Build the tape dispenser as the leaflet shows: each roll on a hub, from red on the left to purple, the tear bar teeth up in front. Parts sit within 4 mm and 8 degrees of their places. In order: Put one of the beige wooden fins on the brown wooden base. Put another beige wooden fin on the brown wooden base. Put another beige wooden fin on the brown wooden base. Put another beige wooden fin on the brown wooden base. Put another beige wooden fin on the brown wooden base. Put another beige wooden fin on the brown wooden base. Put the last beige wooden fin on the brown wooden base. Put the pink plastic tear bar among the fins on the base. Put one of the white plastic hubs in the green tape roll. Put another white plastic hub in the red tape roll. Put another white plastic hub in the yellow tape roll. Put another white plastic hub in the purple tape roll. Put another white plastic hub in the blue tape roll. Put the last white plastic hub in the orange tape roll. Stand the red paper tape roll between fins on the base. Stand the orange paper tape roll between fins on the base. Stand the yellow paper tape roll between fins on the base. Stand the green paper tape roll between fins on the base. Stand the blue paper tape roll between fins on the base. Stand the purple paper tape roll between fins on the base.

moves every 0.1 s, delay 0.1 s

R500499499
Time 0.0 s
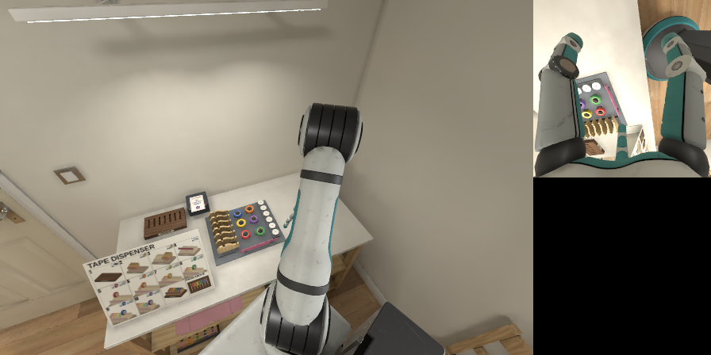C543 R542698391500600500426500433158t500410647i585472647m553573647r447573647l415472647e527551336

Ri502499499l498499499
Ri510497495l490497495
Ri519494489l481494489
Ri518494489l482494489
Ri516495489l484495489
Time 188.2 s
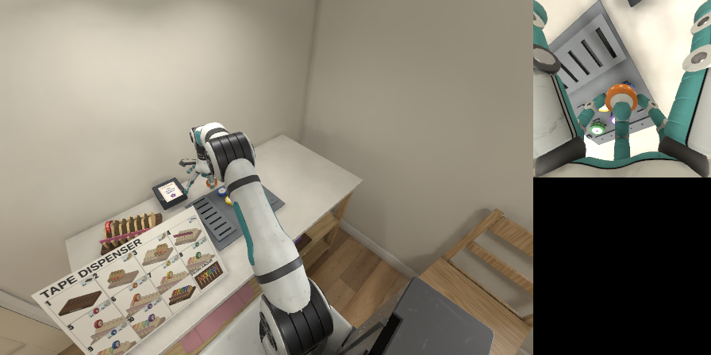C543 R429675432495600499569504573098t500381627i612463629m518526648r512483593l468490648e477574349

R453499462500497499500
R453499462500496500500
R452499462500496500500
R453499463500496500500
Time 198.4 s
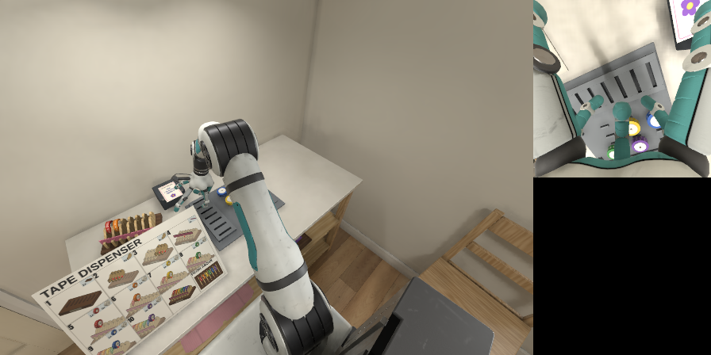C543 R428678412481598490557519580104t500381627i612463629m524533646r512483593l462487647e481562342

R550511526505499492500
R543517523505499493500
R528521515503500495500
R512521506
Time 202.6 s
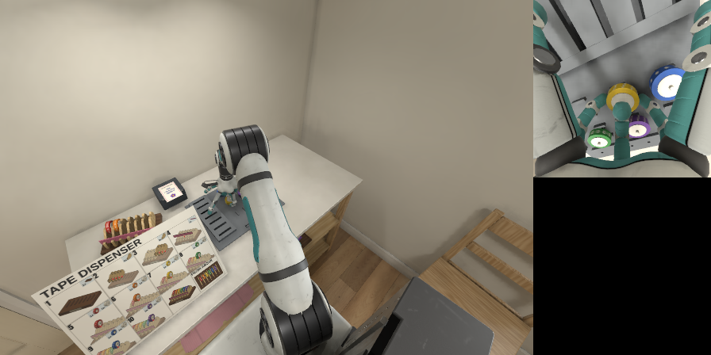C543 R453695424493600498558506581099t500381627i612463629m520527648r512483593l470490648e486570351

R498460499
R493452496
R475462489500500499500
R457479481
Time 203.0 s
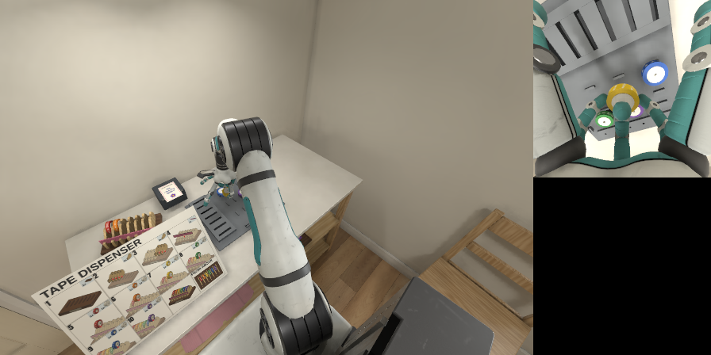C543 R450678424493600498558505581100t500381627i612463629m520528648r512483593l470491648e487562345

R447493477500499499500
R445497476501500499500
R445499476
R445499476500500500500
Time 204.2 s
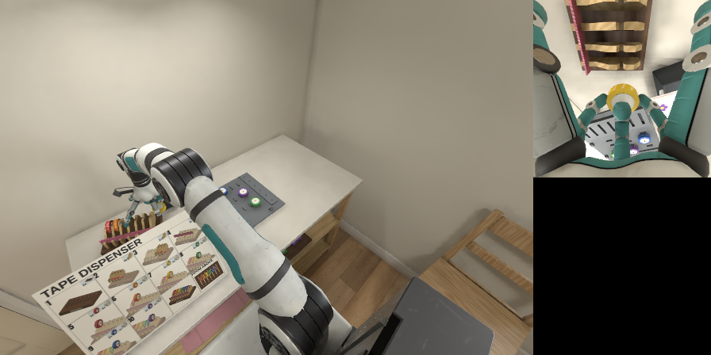C543 R381675395498600500558501581100t500381627i612463629m520528648r512483593l470491648e456575333

R493505497
hold
hold
R502499500
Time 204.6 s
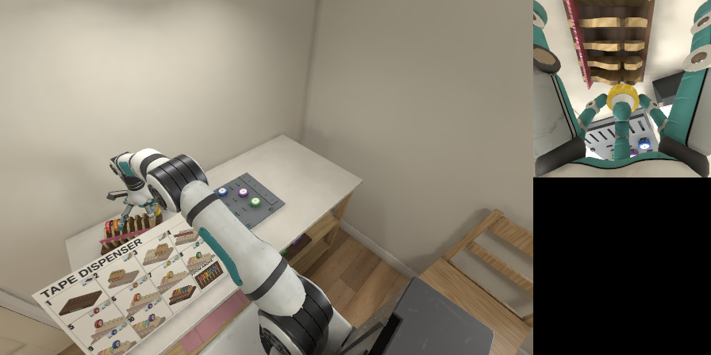C543 R377678393498600500558502581100t500381627i612463629m520528648r512483593l470491648e453578333

hold
R501499500
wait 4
R502499500
hold
R502498501
hold
hold
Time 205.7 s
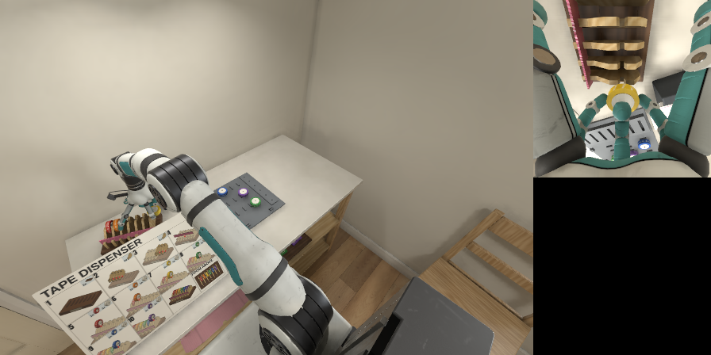C543 R377678394497600500558502581100t500381627i612463629m520528648r512483593l470491648e453578333

hold
R502506499500499499500
R503513499499499499500
R502514499
R501512500
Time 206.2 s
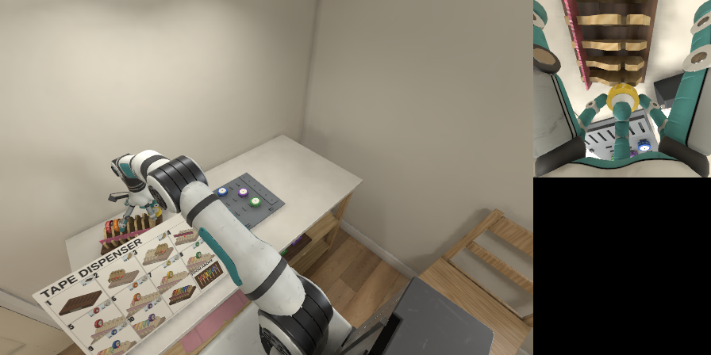C543 R378680393498600499557502582100t500381627i612463629m520528648r512483593l470491648e452580333

R499510499
R497508498
R498505498
R501500499
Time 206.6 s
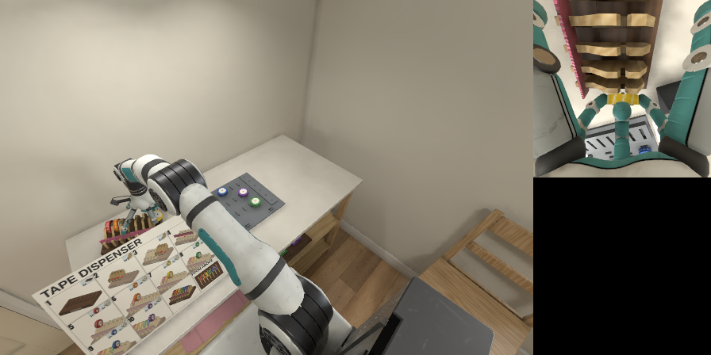C543 R377685393498600499558502582100t500381627i612463629m519528648r512483593l470491648e451583334

R504489501
R505479502500500502500
R504469501497501505500
R500464500493502509500
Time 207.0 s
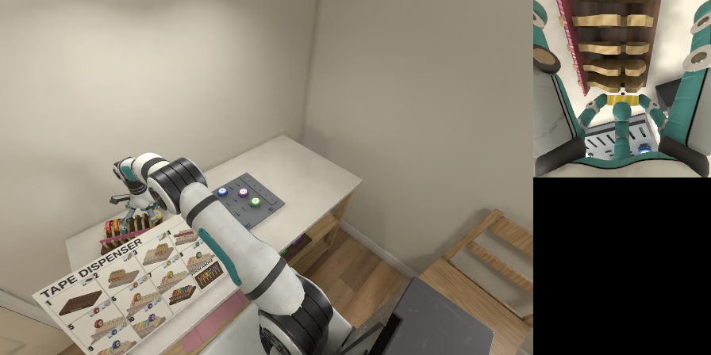C543 R377682393497600499557503582100t500381627i612463629m519528648r512483593l470491648e452580334

R485473495491502512500
R470488490491502512500
R462498487491502512500
R461500487492502512500
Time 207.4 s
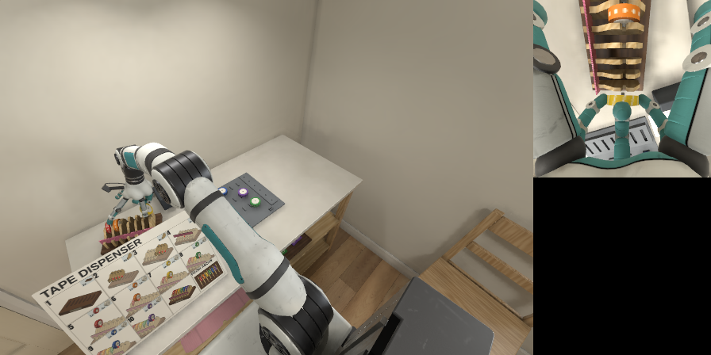C543 R370671391482598488558521579100t500381627i612463629m519528648r512483593l470491648e454578334

R463500488492502512500
R466500488493501511500
R475503491495501508500
R485504495497501506500
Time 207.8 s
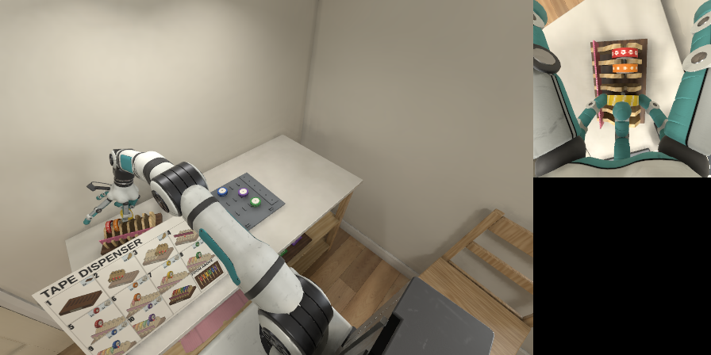C543 R353672385466591478555539574100t500381627i612463629m519528648r512483593l470491648e450587336

R494503498
hold
hold
hold
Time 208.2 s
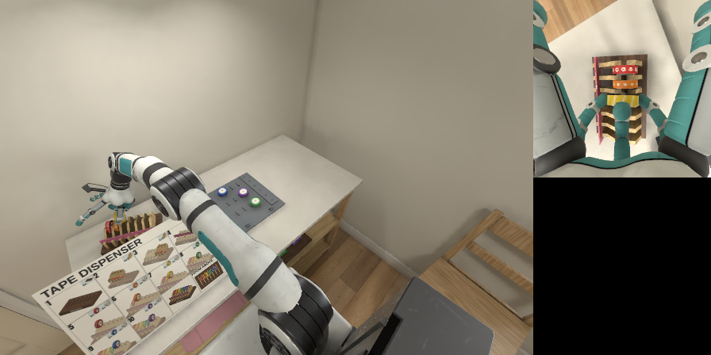C543 R349673384461589475553543573100t500381627i612463629m519528648r512483593l470491648e449590336

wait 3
R502501500499500500500
R503502501
R503504501
R502504501
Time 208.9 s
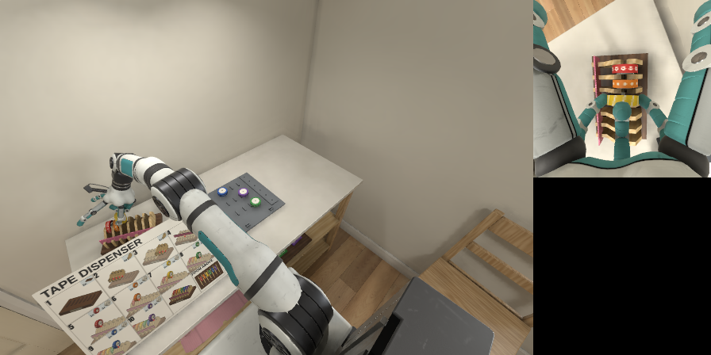C543 R349674384461589475554544572100t500381627i612463629m519528648r512483593l470491648e449591337

R501503500
R500501499500499501500
R501502499499500504500
R504505501497500508500
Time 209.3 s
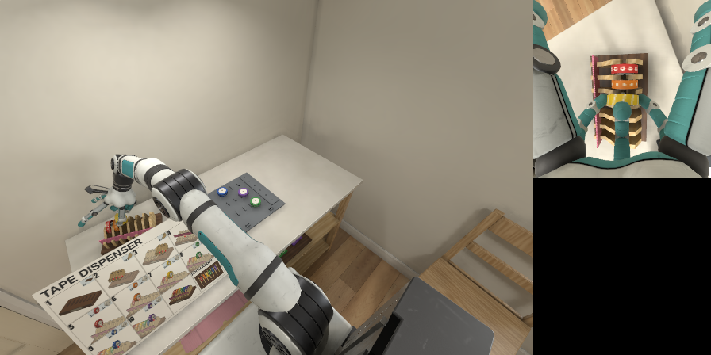C543 R349676384461588474552545572100t500381627i612463629m519528648r512483593l470491648e449592337

R506506502496500510500
R505506501497500510500
R504508500498500508500
R503508500498500505500
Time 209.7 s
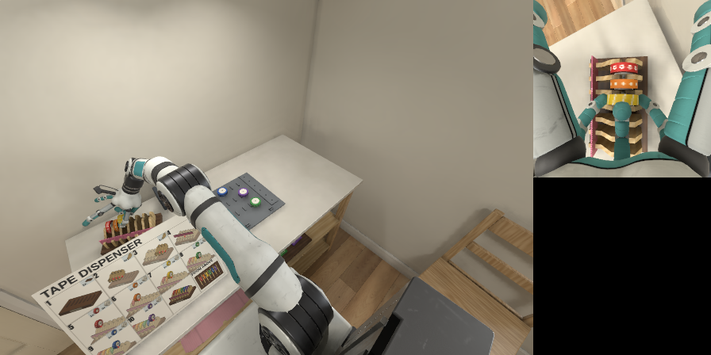C543 R350679384449581471546555570100t500381627i612463629m519528648r512483593l470491648e451590339

R503507500
R503506500
R503505500
R502504500
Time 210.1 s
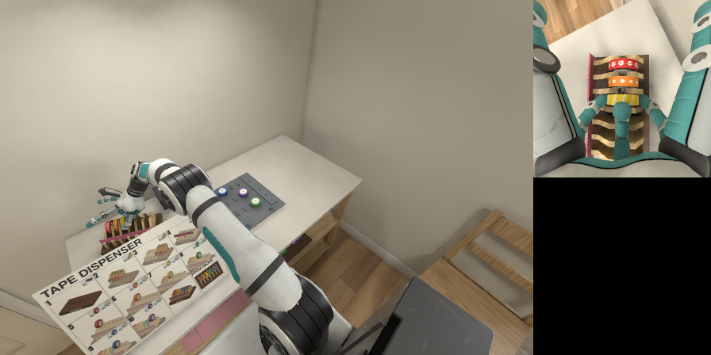C543 R350683385447579469544557569100t500381627i612463629m519528648r512483593l470491648e452591340

hold
hold
R502498500
hold
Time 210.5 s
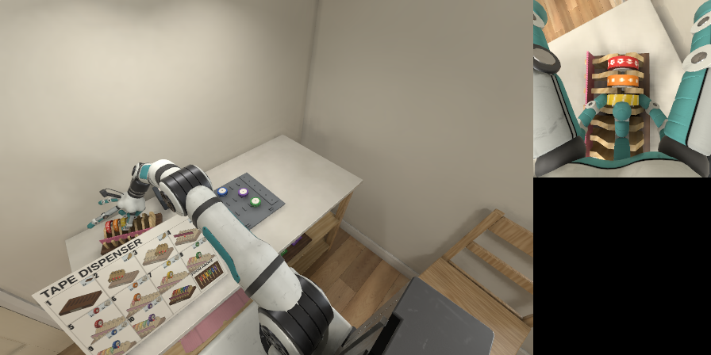C543 R350684385447579469544557569100t500381627i612463629m519528648r512483593l470491648e452591340

hold
R501499500m503504500l496499500
Rl496499499
hold
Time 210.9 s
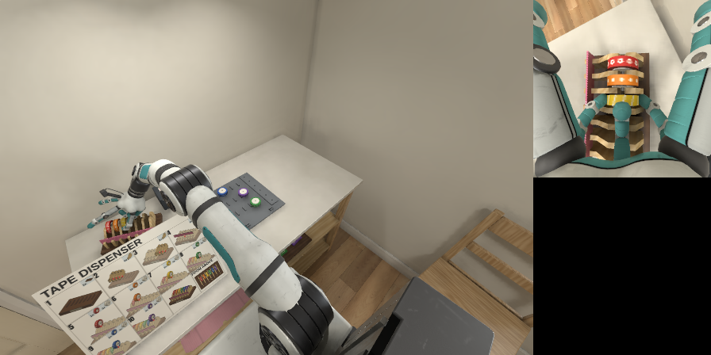C543 R350684385447579469544557569101t500381627i612463629m520530648r512483593l469490648e452591340

Rm502503500l495498500
Rm501501500l495498501
Rm500499500
Rm499499500
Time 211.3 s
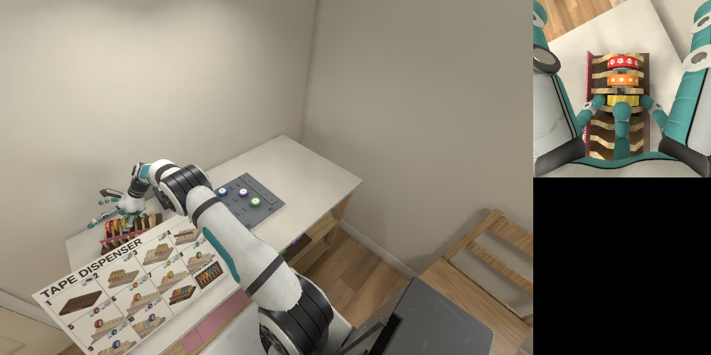C543 R350684385447579469544557569103t500381627i612463629m523532648r512483593l464488647e452591340

hold
hold
R503484500
R507471502501500499500
R526471507502502497500m501500500
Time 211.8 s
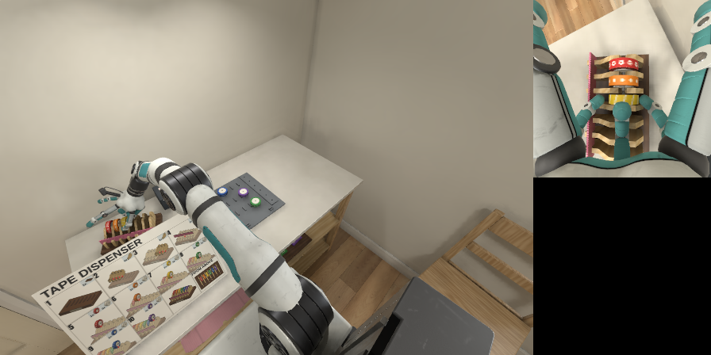C543 R351679385447579470544557569103t500381627i612463629m522532648r512483593l463488648e452590340

R547482512502504494500m501501499l499500499
R558491516502505493500m502501499
R561499517502505493500
R562503517502504492500
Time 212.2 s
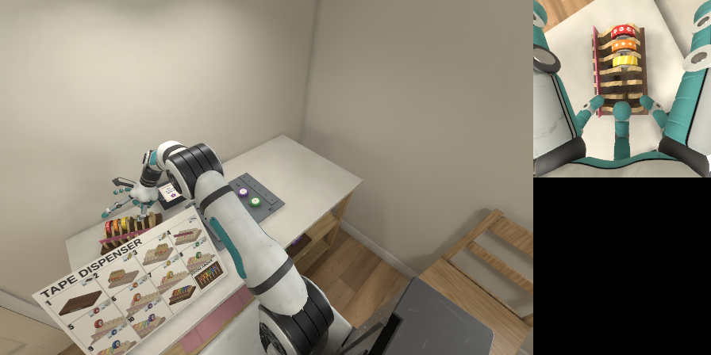C543 R370673390452584475553550568103t500381627i612463629m523532647r512483593l462488647e460575339

R562503517503504492500
R563503517503505492500
R563503517503505491500
R562503517502505491500
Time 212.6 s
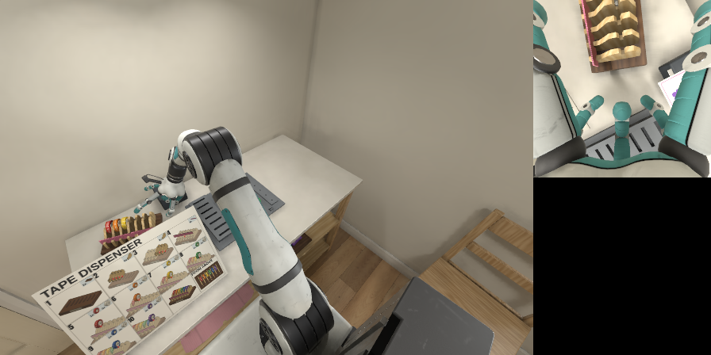C543 R397675398460590482563541566104t500381627i612463629m524532647r512483593l462488647e472565339

R562503518502505492500
R562503518503505492500
R562503517503505492500
R562502517503505492500
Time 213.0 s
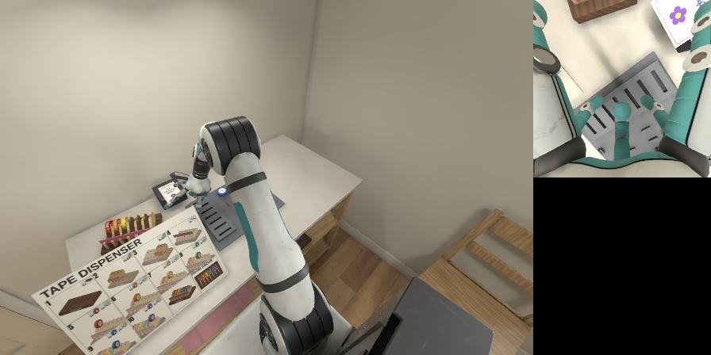C543 R424677406469594488572531562104t500381627i612463629m524532647r512483593l462488647e481559339

R562502517503505491500
R562503517503504491500
R561503517503504492500
R561503518503505492500
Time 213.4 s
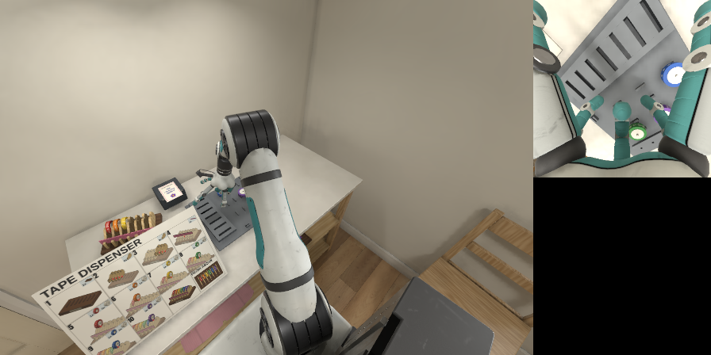C543 R451678413479598494579520558104t500381627i612463629m524532647r512483593l462488647e491556340

R561504517503505492500
R558510516503505492500
R551516514502504493500
R532521509501503495500
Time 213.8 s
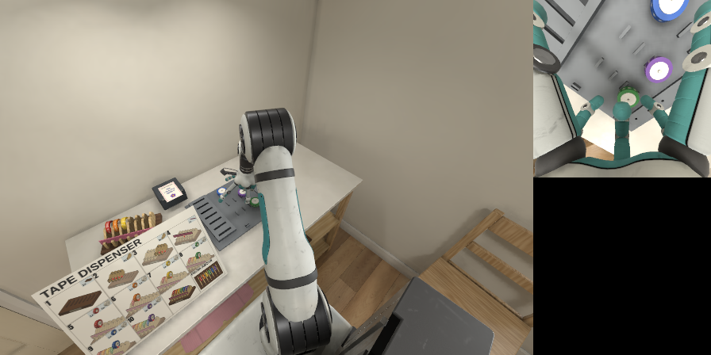C543 R477682420490599499585509552104t500381627i612463629m524532647r512483593l462488647e499556342

R514522504
R504515500
R501504499501500499500
R500499499
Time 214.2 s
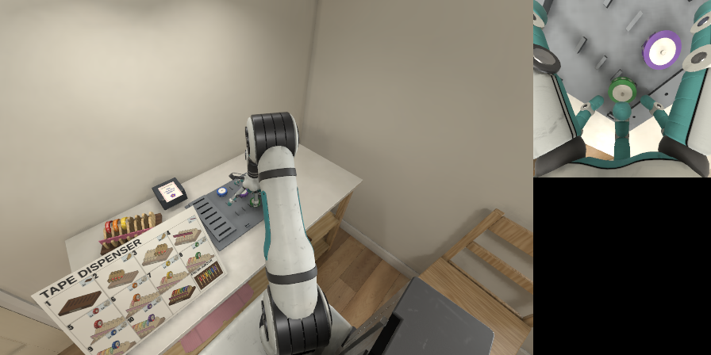C543 R483689422493600500586507550104t500381627i612463629m524532647r512483593l462488647e501560347

R500499499
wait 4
R500499499
R499499498
hold
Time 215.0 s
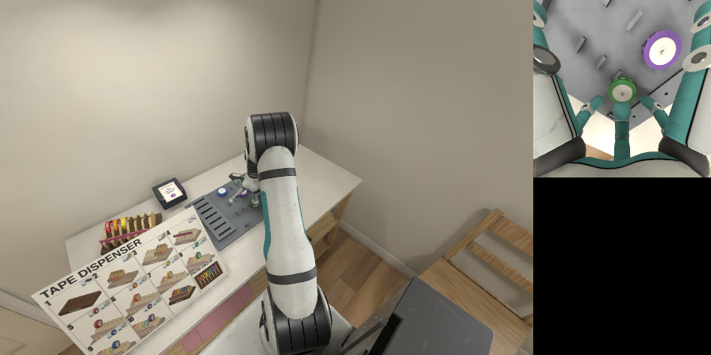C543 R483689422493600500586506550104t500381627i612463629m524532647r512483593l462488647e501560347

hold
hold
R500506500501500500500
R499513500
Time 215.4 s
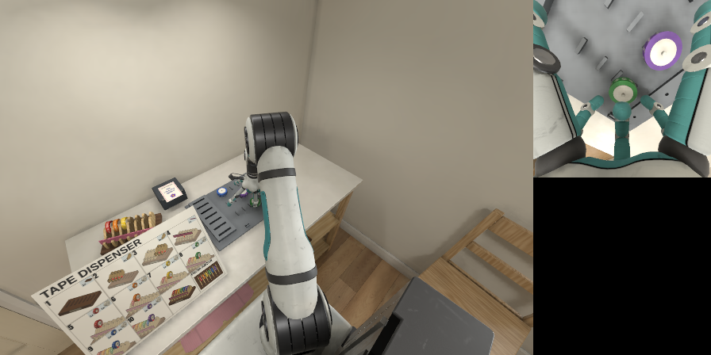C543 R482689422493600500586506550104t500381627i612463629m524532647r512483593l462488647e501559346

R499515500
R500511500
R501506499
hold
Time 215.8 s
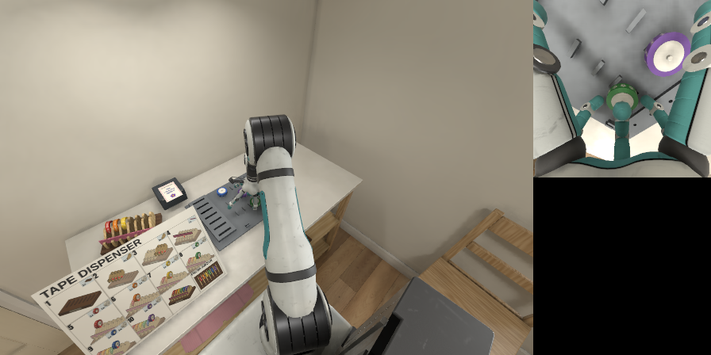C543 R482695422493600501586505551104t500381627i612463629m524532647r512483593l462488647e500562349

hold
hold
Rm497496501l504501501
hold
Rm497496500l504501501
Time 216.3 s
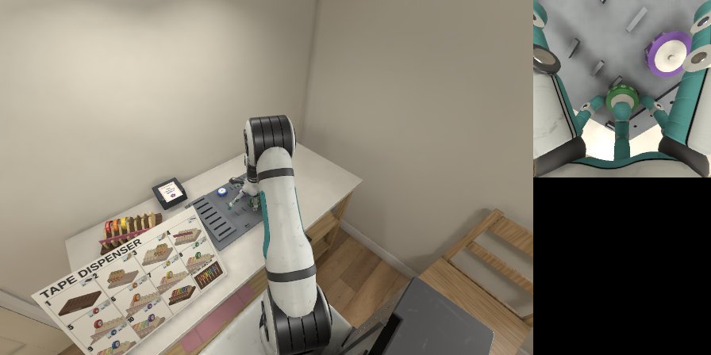C543 R482696422493600501586505551103t500381627i612463629m523532647r512483593l462488647e500563349

Rm496495499l506502500
Rm496494499l506502499
Rm496495499l507502499
Rm496495499l507502498
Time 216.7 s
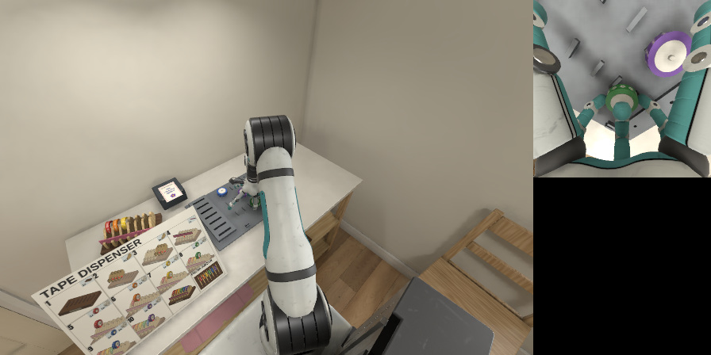C543 R482696422493600501586505551099t500381627i612463629m520527648r512483593l468490648e500563349

Rm494494498l508503498
Rm493494497l508504497
Rl508505497
Rm492495497l507506497
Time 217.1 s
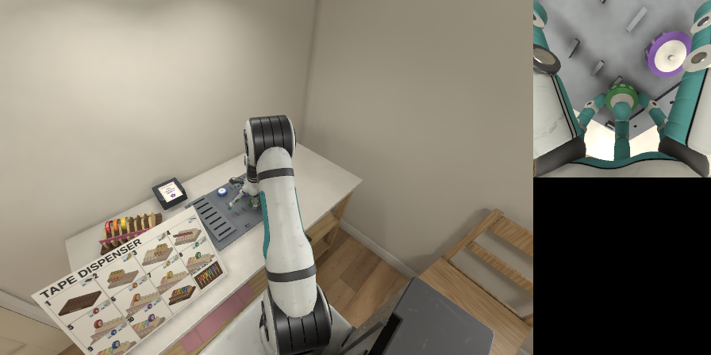C543 R482696422493600501586505551098t500381627i612463629m519525648r512483593l469489648e500563349

Rm491495497l507507497
R500497499
R500487499
R500475499
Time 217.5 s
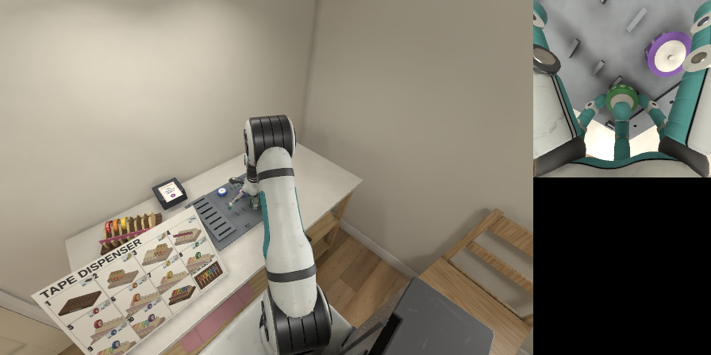C543 R482695422493600501586505551098t500381627i612463629m518526648r512483593l468490648e500562349

R498460499500499501500
R492452497
R473462491500497500500
R454480486500494499500
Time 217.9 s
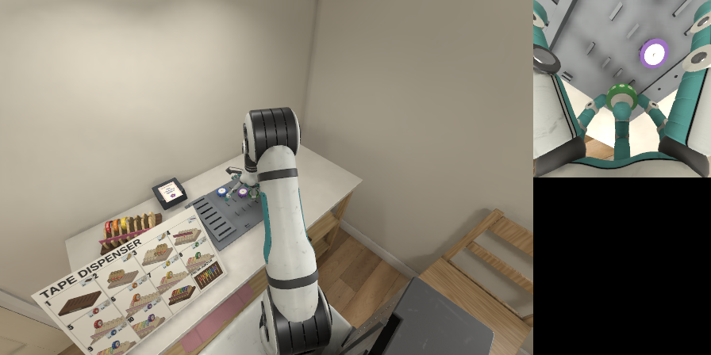C543 R479678422492600501585506552099t500381627i612463629m518527648r512483593l468491648e501555342

R443493484500493499500
R442498483500494499500
R442499483500494499500
R442499483500493500500
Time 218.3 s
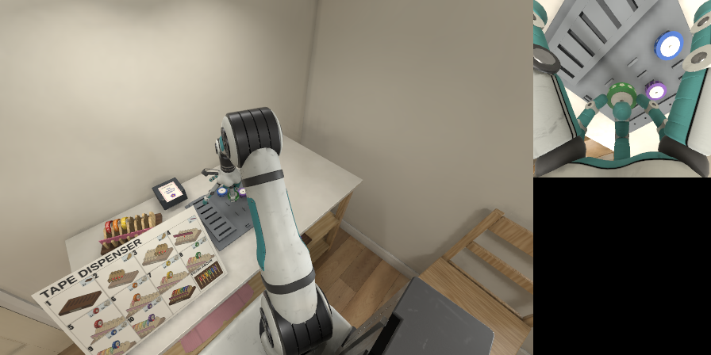C543 R455675415494600501580504560099t500381627i612463629m518527648r512483593l468491648e492553338

R442499483500493500500
R443499482500493500500
R443499483500493500500
R443499484500494500500
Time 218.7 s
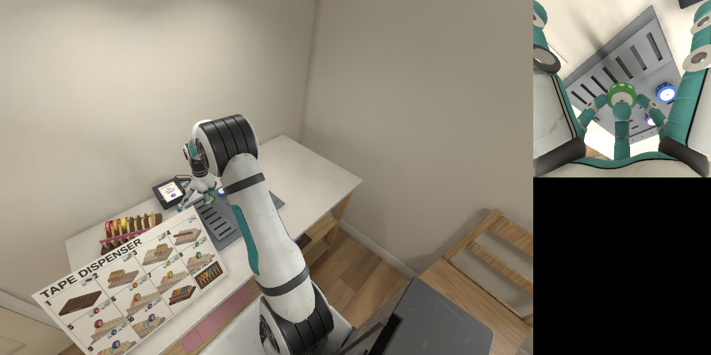C543 R430675408496600500573503568099t500381627i612463629m518527648r512483593l468491648e480557336

R442499483500494500500
R443499483500493500500
R443499484500493500500
R443499484500493500500
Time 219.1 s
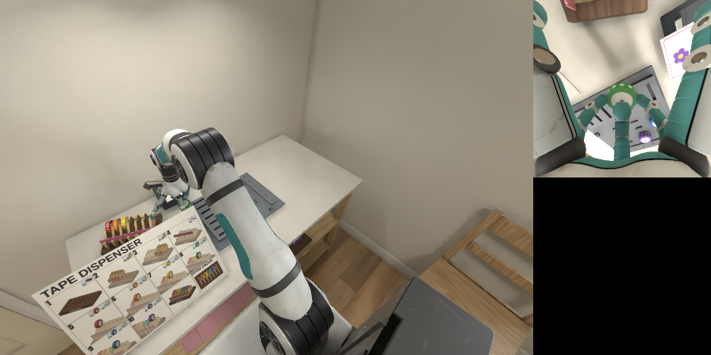C543 R404675401497600500566502575099t500381627i612463629m518527648r512483593l468491648e468563334

R444499484500494500500
R449500485500494500500
R464504489
R480507494500497501500
